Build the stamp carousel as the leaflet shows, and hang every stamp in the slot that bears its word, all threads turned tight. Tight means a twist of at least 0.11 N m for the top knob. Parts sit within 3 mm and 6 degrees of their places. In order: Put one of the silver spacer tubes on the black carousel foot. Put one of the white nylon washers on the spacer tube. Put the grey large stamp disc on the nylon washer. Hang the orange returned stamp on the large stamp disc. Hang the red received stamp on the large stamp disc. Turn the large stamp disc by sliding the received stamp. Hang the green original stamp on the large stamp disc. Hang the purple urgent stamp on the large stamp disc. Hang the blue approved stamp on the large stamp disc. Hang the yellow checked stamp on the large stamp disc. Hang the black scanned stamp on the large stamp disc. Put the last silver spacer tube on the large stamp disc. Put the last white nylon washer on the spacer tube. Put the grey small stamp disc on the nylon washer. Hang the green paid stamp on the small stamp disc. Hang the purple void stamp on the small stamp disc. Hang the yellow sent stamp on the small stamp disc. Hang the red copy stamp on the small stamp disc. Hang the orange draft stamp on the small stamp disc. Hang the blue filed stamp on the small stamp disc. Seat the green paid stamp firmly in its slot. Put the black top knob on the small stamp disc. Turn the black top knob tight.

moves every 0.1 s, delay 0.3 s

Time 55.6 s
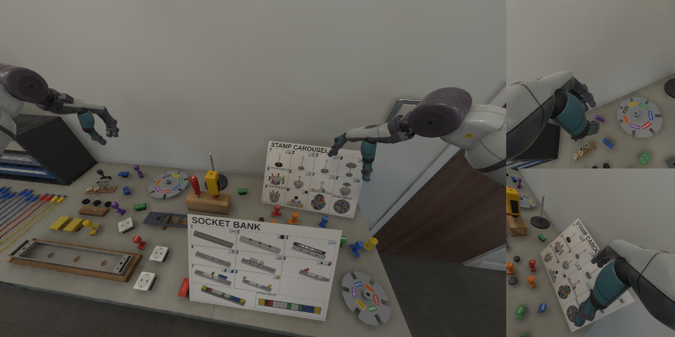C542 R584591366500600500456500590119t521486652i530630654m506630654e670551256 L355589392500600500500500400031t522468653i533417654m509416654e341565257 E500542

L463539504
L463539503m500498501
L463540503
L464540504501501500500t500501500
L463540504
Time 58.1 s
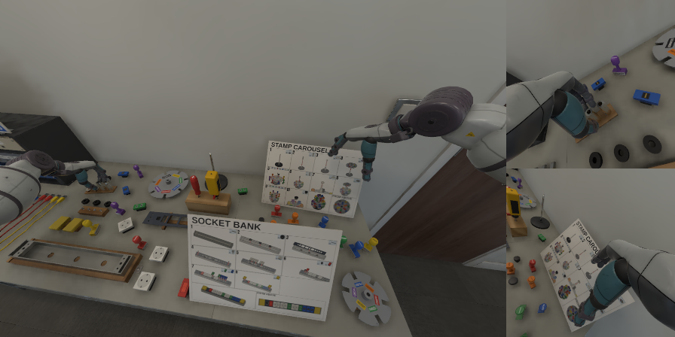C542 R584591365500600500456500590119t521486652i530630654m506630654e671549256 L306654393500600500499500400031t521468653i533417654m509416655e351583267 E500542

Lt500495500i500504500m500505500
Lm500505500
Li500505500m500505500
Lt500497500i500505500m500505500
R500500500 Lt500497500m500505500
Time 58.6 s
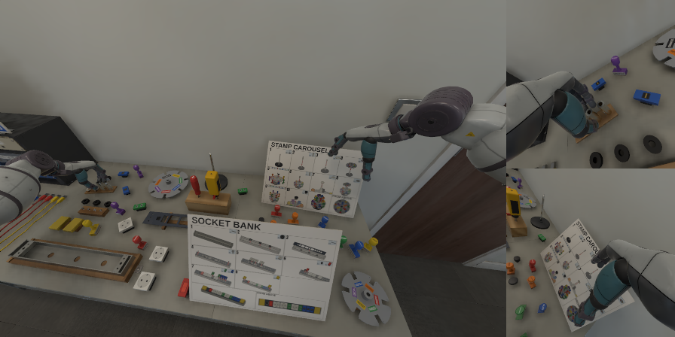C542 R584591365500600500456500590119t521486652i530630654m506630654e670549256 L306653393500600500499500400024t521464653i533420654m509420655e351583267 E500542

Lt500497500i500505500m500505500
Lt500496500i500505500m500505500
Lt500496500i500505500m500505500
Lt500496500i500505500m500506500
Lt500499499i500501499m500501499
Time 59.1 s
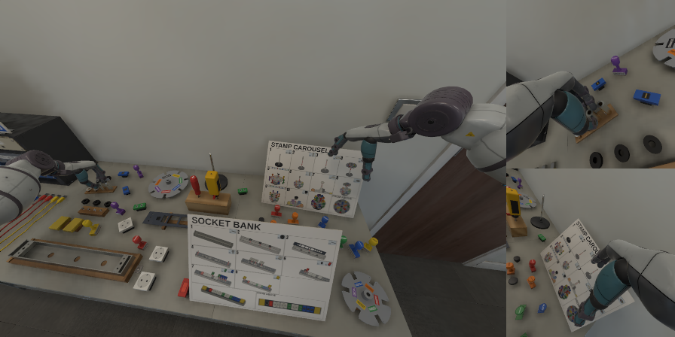C542 R584591366500600500456500590119t521486652i530630654m506630654e670549256 L306653393500600500499500400013t521460653i533426655m509428655e351583267 E500542

Lt500495498i500502499m500502498
Lt501491497i499502498m500503497
Li499503499
Lm500504498
Li499504499
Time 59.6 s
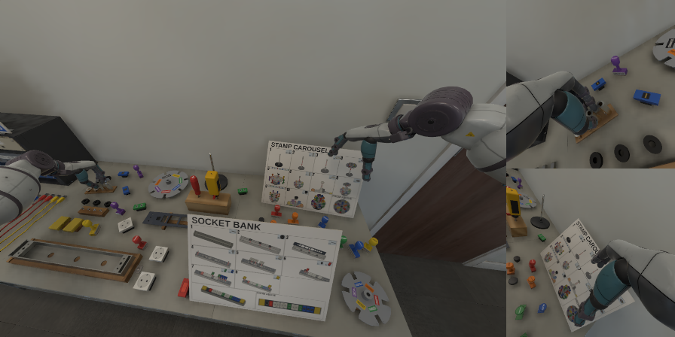C542 R584591366500600500456500590119t521486652i530630654m506630654e670549256 L306653393500600500499500400009t522458653i534429654m509430654e351583267 E500542

L500498500
L500489500
L500478500
L500468499
L501461499500501500500
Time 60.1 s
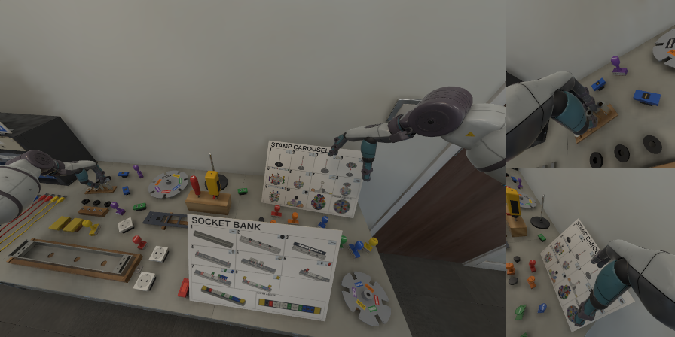C542 R584591365500600500456500590119t521486652i530630654m506630654e671549256 L306652393499600500499500400008t522458653i533429654m509430654e350582266 E500542

L500454500
L500449500
L500447500499501499500
L501446500500502499500
L505448501e494480500
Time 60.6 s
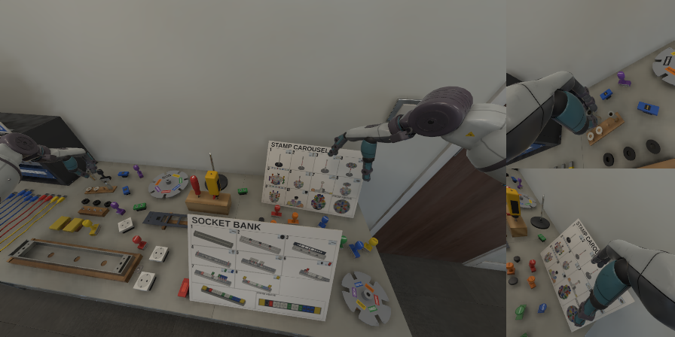C542 R584591366500600500456500590119t521486652i530630654m506630654e670549256 L306629393499600500498500400008t522458653i533429654m509430654e346574263 E500542

L512450501500501500500
L527459502499502500500t499493498
L540471503
L548484505500502500500
L551494506
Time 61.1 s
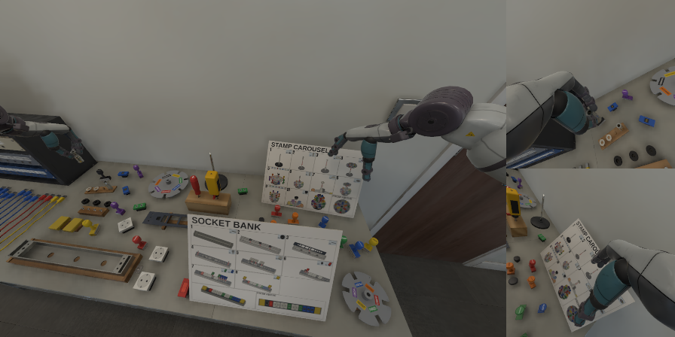C542 R584591366500600500456500590119t521486652i530630654m506630654e671549256 L313602394499600500495500400008t522458653i533429654m509430654e343565263 E500542

L553499505500501499500e500502498
L553500505500501499500e501502501
L553500505500502499500e503504504
L554501505e504507507
L554499506500501499500e505506509
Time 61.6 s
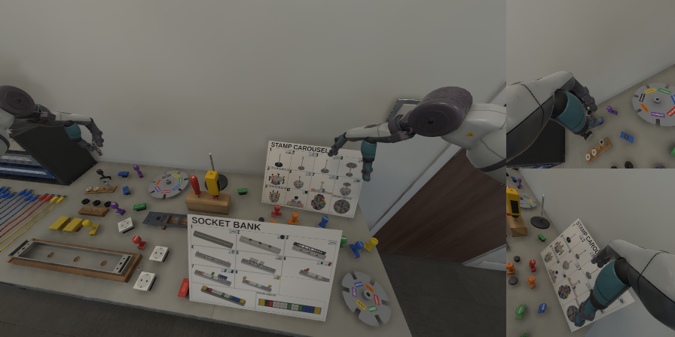C542 R584591366500600500456500590119t521486652i530630654m506630654e670549256 L340598397499600500493500400008t522458652i533429654m509430654e342566261 E500542

L553500505
L553499505500502499500
L553501505
L553500505
L553500505500501500500
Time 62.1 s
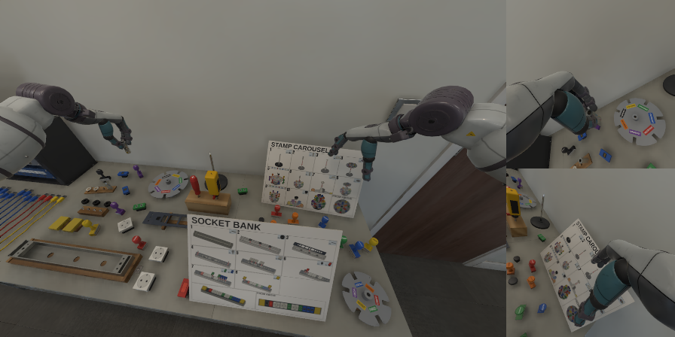C542 R584591365500600500456500590119t521486652i530630654m506630654e670549256 L369598400500600500491500400008t522458652i533429654m509430654e346569266 E500542

L554500506500502500500
L553499505e515506522
L553500505500502500500
L553500505
L554500505
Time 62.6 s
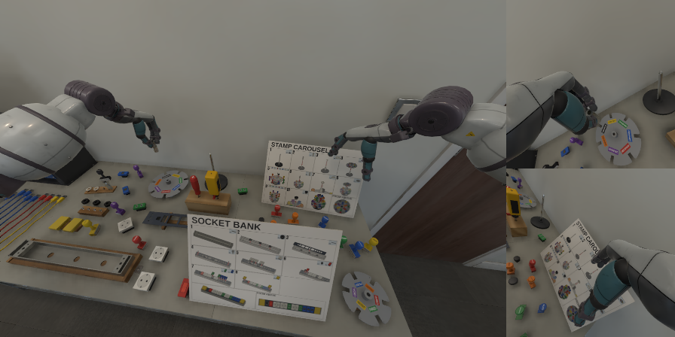C542 R584591365500600500456500590119t521486652i530630654m506630654e670549256 L399598404500600500489500401008t522458652i533429654m509430654e353574277 E500542

L553499505500501499500
L553500505500502500500
L553500505500502500500e525504525
L552499505e525503525
L548499504500501500500e525504523
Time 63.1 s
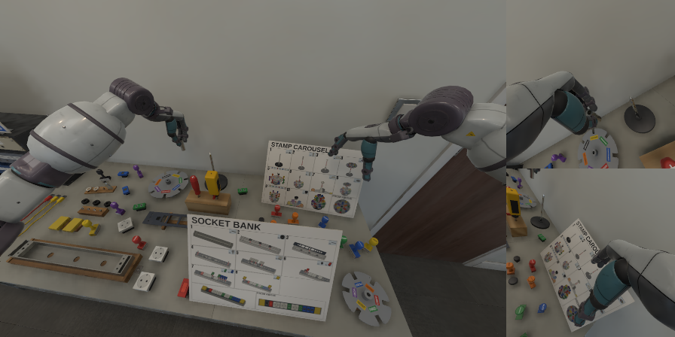C542 R584591365500600500456500590119t521486652i530630654m506630654e670549256 L428598407500600500486500401008t522458652i533429654m509430654e365579290 E500542

L538501503e521505518
L526499503e515502512
L513500502
hold
hold
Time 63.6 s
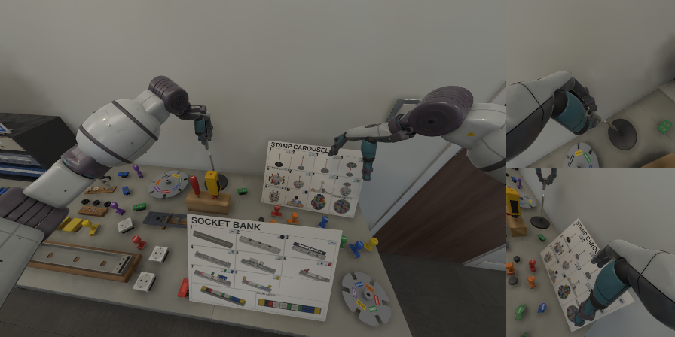C542 R584591365500600500456500590119t521486652i530630654m506630654e670549256 L450598410499600500485500401008t522458652i533429654m509430654e376581301 E500542

hold
hold
L497508498500500498500
L495515496500500497500t498494498i500503499m500502499
L495516497t498495499i500502499
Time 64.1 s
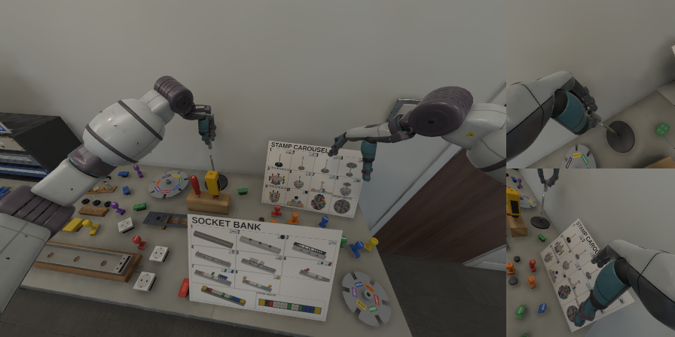C542 R584591366500600500456500590119t521486652i530630654m506630654e670549256 L451598410500600500485500401008t522458652i533429654m509430654e377581302 E500542

L498513499t498496499
L500513500t499496499m500502499
L500514500t500496499i500501500
L500515500
L500518500
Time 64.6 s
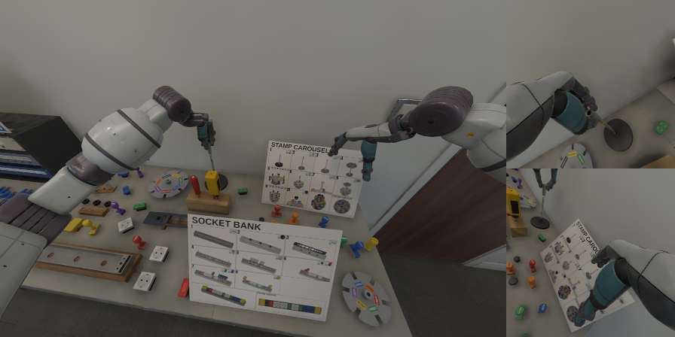C542 R584591366500600500456500590119t521486652i530630654m506630654e671549256 L450606409502600500485500401009t520458653i534429654m509429654e375585298 E500542

L500525500500500498500t500497499
L499531500499500495500
L498531500498501490500e495513486
L497527500498501486500
L496523500498500483500
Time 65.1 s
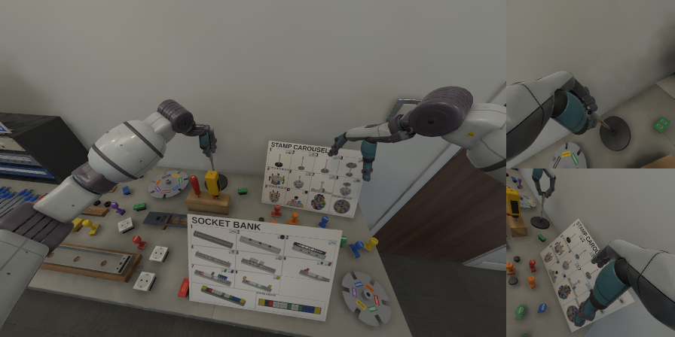C542 R584591366500600500456500590119t521486652i530630654m506630654e670549256 L450618409506600499485500401009t521458652i534428654m509429654e375591295 E500542

L496523500497500482500
L496527500497500483500
L497531501498500486500
L498534500499499491500
L500535500499499496500t501497500m499503500
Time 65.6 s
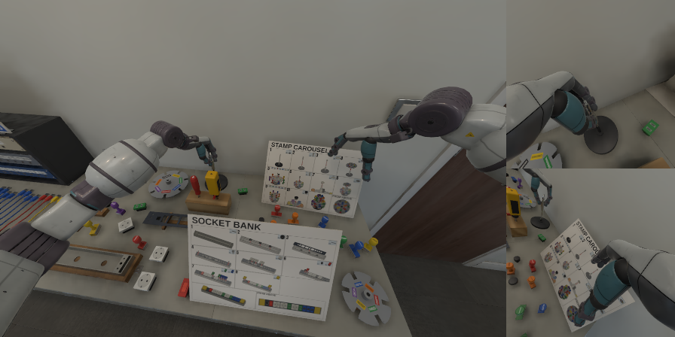C542 R584591366500600500456500590119t521486652i530630654m506630654e671549256 L449631409534594495484500401010t520458652i534428655m509428654e373599286 E500542

L501533500
L501528500
L500520499
L500513499
L500506499
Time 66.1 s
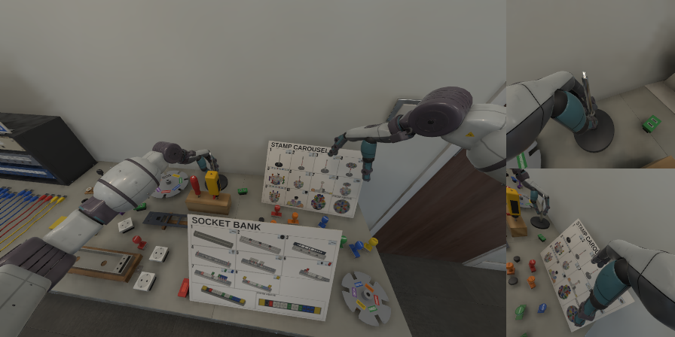C542 R584591366500600500456500590119t521486652i530630654m506630654e670549256 L449649409542591494485500401010t521459653i534428655m508428655e376607282 E500542

L500504499500500500500
hold
hold
Lt502496499i499503499
hold
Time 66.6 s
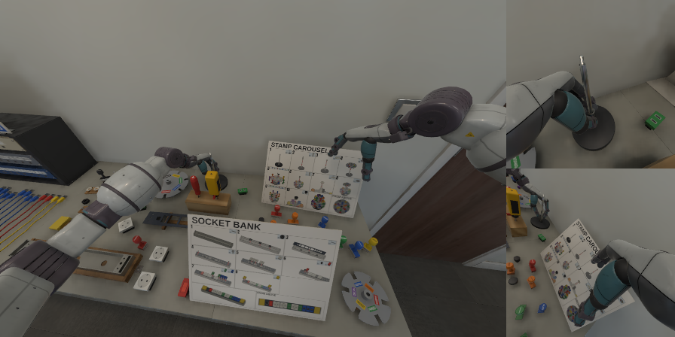C542 R584591366500600500456500590119t521486652i530630654m506630654e670549256 L449652409542591494485501401010t521459653i534428655m508428655e377608282 E500542

Lt501497499i499502499m500502499
L500500500t500499500i500501500m500501500
L500499500t499500500i500499500m500499500
Lt500501500
L499498501t500501500i500499500m500499500
L492492502t500502500i500499500m500498500
L483486503t500503500i500497500m500496500e490489501
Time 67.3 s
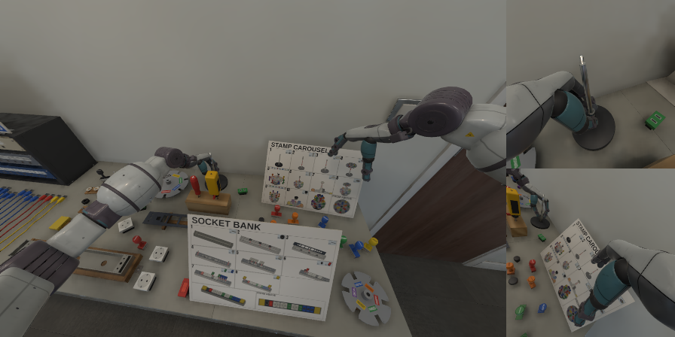C542 R584591366500600500456500590119t521486652i530630654m506630654e670549256 L449652409542591494485500401012t521459653i534427655m508428655e377608282 E500542

L474480504t500507500i500493500m500492500
L468478504t500509500i499489499m500489499
L460480503500497503500i500491500
L455485500500493506500t500503500i500495500
L452490497500490509500
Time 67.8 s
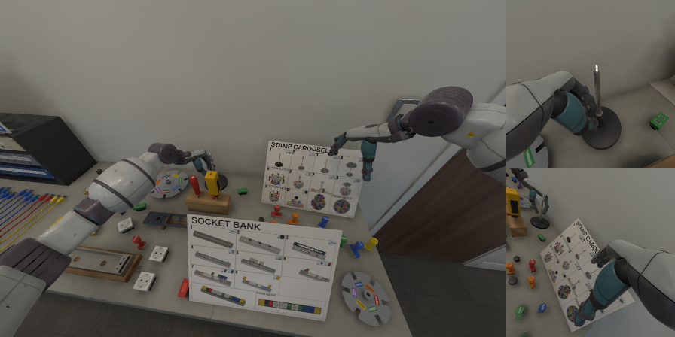C542 R584591365500600500456500590119t521486652i530630654m506630654e670549256 L441645410542591494485501401023t521465653i534421655m508422655e371602281 E500542

L452493495499489510500
L452494495499489510500
L452494495500489511500e482484487
L454494495500489511500m501500500e484484488
L457494496500489509500e487487490
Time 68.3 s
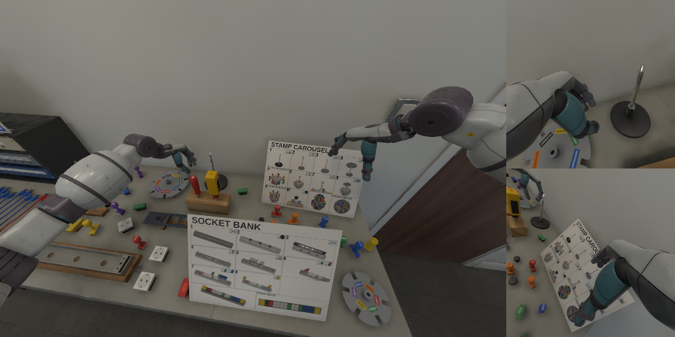C542 R584591366500600500456500590119t521486652i530630654m506630654e670549256 L415638409530595499500499400034t521469653i534414655m508415654e361595275 E500542

L466497497500492507500
L477498498500495506500
L489498499500497504500
L497500500
L500501500
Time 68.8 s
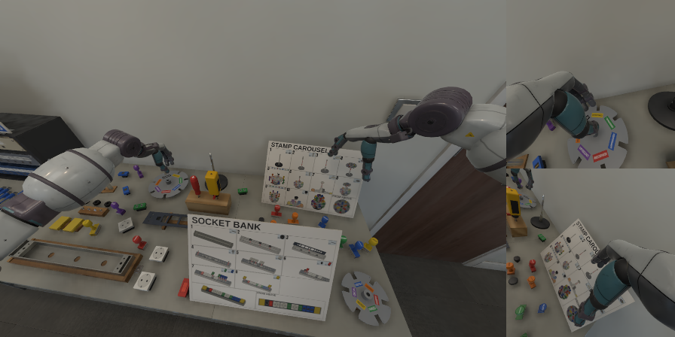C542 R584591366500600500456500590119t521486652i530630654m506630654e671549256 L392636407514599503519500402034t521469653i534414655m509415654e355589270 E500542

hold
hold
Lt500501500i499498500m500501500
Lt500510502i498487503m499509495
Lt500525502i495476502m498526473
Lt500538499i493464499m498528453
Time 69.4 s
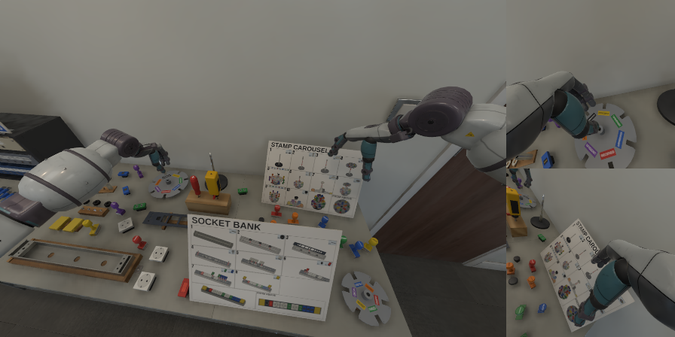C542 R584591366500600500456500590119t521486652i530630654m506630654e670549256 L390636406511599503520501402034t521469653i534414655m509415654e355589269 E500542

Lt501531498i492472497m498517452
Lt501522496i493481496m500506467
Li494492497
Lm501501493
hold
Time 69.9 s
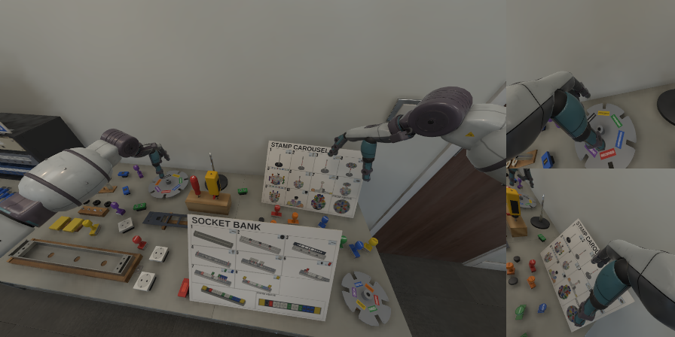C542 R584591366500600500456500590119t521486652i530630654m506630654e670549256 L390636406511599503520501402079t521509653i525374654m507444600e355589269 E500542

L496500499t500492502i500509502
L485500498t500488502i500513502
L471500497500499501500t500486501i500515501
L458501495499498501500t500487500i500512500
L450501493499498501500t500490500i500510500
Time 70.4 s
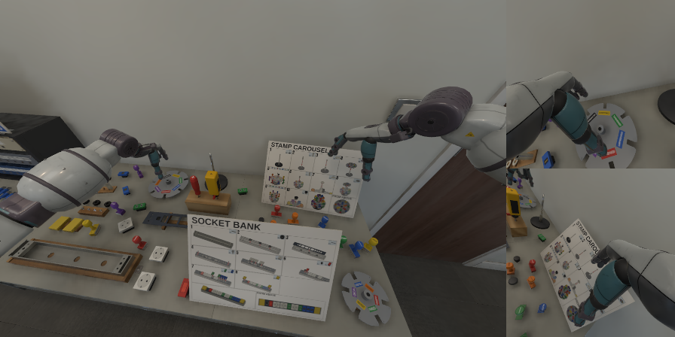C542 R584591366500600500456500590119t521486652i530630654m506630654e670549256 L387636406511599503520501402075t522507653i522379655m508445593e354588268 E500542

L446499493500498501500t500490500i500510497
L446499493501498502500t500491497i500511491e487486487
L447500494500498502500t501490491i502510486
L446500493500498502500t502489484i503509484
L446500494t502491483i503509489
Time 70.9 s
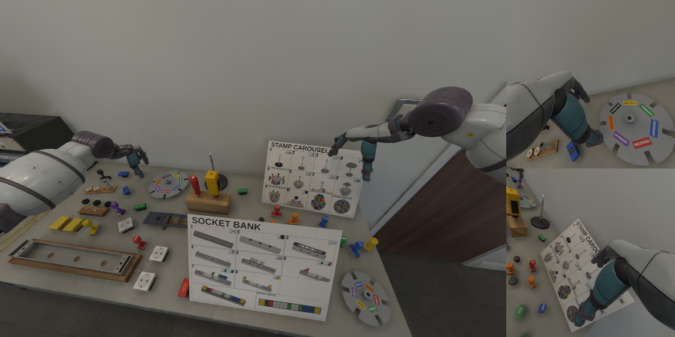C542 R584591366500600500456500590119t521486652i530630654m506630654e671549256 L361636402509600503524501403047t522489653i522399651m508445593e348582261 E500542

L446501493500498502500t501493488i502509495
L446501493500498502500t500493495i501510499
L446500493500498502500t500491499i500505500
L446500494500498502500t500491500i500505500e498493501
L447502494500498502500i500504500e500494504
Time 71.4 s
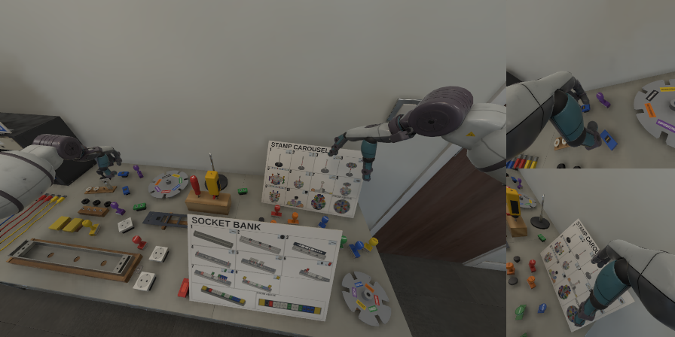C542 R584591365500600500456500590119t521486652i530630654m506630654e671549256 L331636398506600503527501404025t524475634i526414635m508445593e345578258 E500542

L447507494500498502500t500494500
L450515494500498503500t500500499
L455526495500497503500t500499500i500501500
L462535496t500499500
L469541497500498503500t500501500i500502500
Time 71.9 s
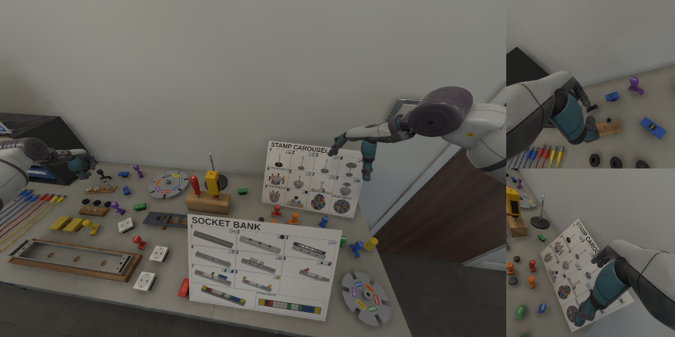C542 R584591366500600500456500590119t521486652i530630654m506630654e670549256 L302639394503600503530501405011t524465634i526420635m508445593e346577262 E500542

L475539498t500499499i500503499m500500497
L483532499500498502500t500498500i500501500m500501500
L489521499t500498500i500499500m500500501
L495509500
L499502500500500502500
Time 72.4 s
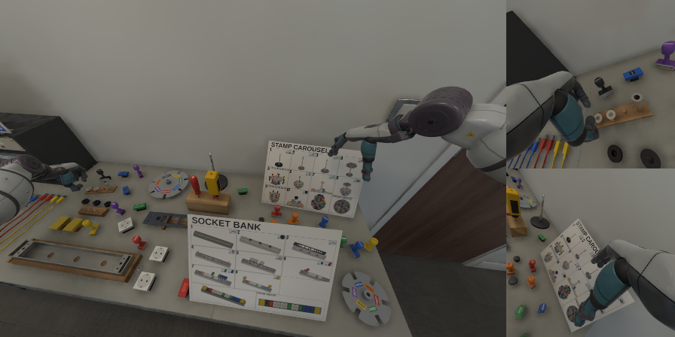C542 R584591366500600500456500590119t521486652i530630654m506630654e671549256 L286658391501600503533502406010t524464633i526422635m508445591e354583273 E500542

L501500501
hold
hold
hold
hold
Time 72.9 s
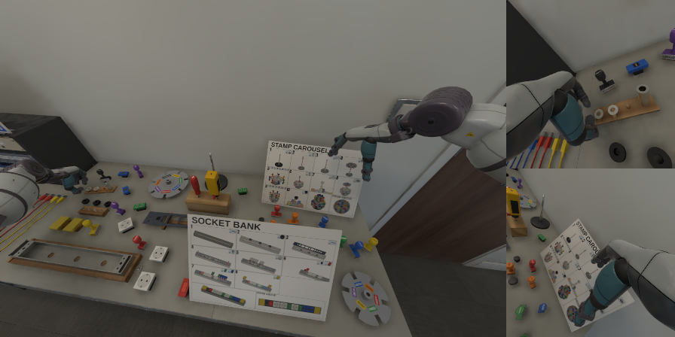C542 R584591366500600500456500590119t521486652i530630654m506630654e670549256 L285660392499600503533503406010t524463633i526421635m508445593e355583275 E500542

L505504500501500500500
L510507500
L510509500
L506507501
L502508501
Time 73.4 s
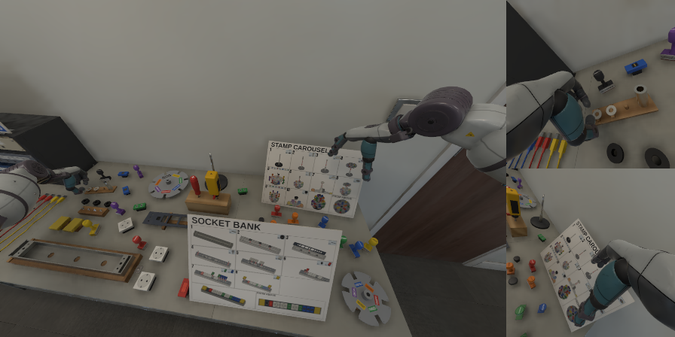C542 R584591366500600500456500590119t521486652i530630654m506630654e670549256 L287662392499600503533503406010t524463633i526421635m508445593e355585273 E500542

L501507501
hold
hold
L500503500t500498500i500504500
Lt500497500i500505500
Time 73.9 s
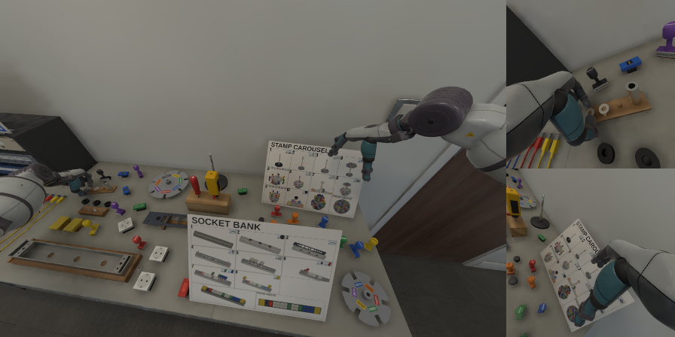C542 R584591366500600500456500590119t521486652i530630654m506630654e670549256 L288665392499600503533504406009t524463633i526420635m508445593e356587273 E500542

hold
Lt500497500i501505500
Lt500502500i500501500
Lt500500499i500502499m500500499
Lt501498499i501504498m500501496
Lt501496499i501505498
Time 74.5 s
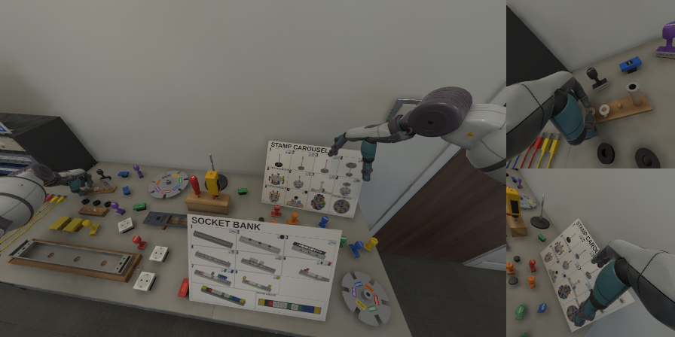C542 R584591366500600500456500590119t521486652i530630654m506630654e670549256 L288665392499600504533504406006t524461633i526424635m508445593e356586273 E500542

Lm500500496
Lt501495499m500500496
Li501506498m500500496
Lm500500496
L501501500
L501497500t500495498m500500496
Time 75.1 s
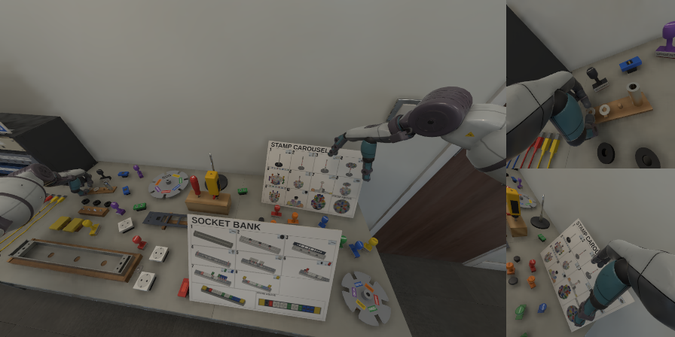C542 R584591366500600500456500590119t521486652i530630654m506630654e670549256 L288665392499600504533504406005t524461633i527424635m508446587e356586273 E500542

L500493500
L500488500m500500496
L500485499
L500484499m500499498e492491491
L500488500
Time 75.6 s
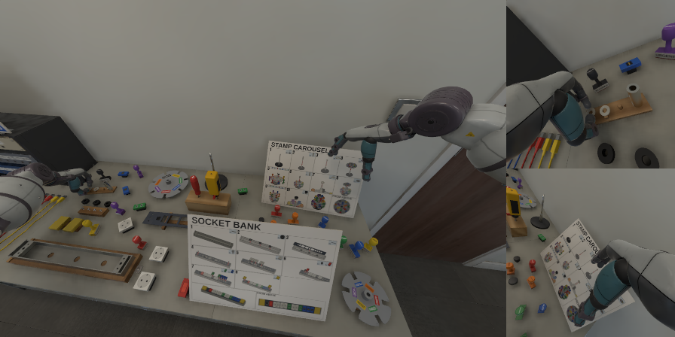C542 R584591366500600500456500590119t521486652i530630654m506630654e671549256 L288663392499600503533503406005t524461633i527425635m508446582e354586271 E500542

L500494500500500500500
hold
hold
hold
L505490501500501500500t500495498i500505498m500499499
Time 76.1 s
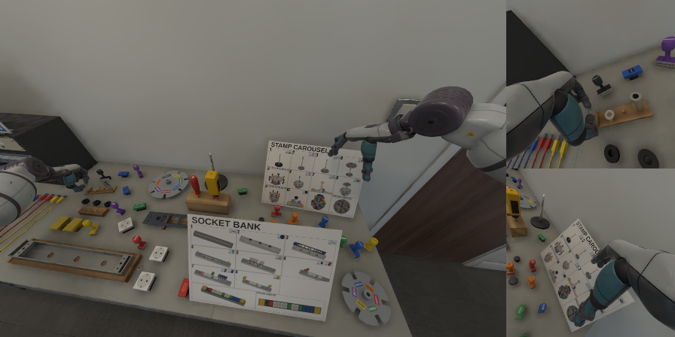C542 R584591366500600500456500590119t521486652i530630654m506630654e670549256 L288657392499600503533504406006t524461633i527425635m508445579e352583269 E500542

L512479501500502500500t500496498i500504498
L519467501500503500500
L524461500500503500500
L526456501500504499500
L527455502499504499500t500496499m500500501
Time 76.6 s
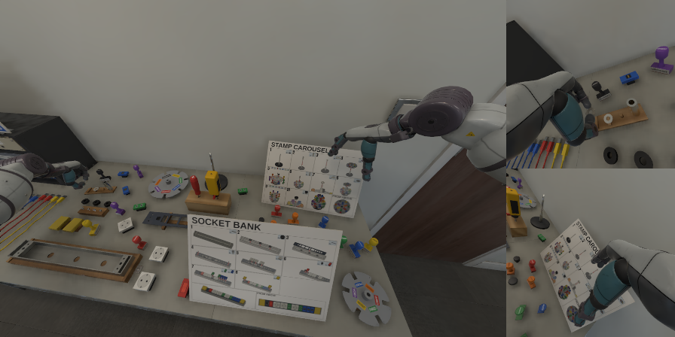C542 R584591365500600500456500590119t521486652i530630654m506630654e671549256 L293649392498600504531504405006t524461633i526425635m508444578e348580264 E500542

L528455503499504499500
L529457503499504499500
L533460503499505499500e494485495
L538465503499505499500i500503499m500501501
L544474504500505499500
